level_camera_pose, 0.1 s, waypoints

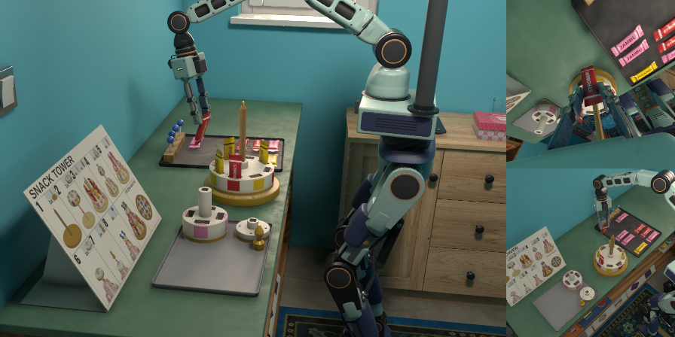R -144 549 1722, 23 96 -13, 50 -1 86, 35. Base. Camera 1518, 1 39 92, 100 -2 0
R464637680523596487550499586035 B500500500

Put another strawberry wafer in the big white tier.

R474643664555582487524500597032
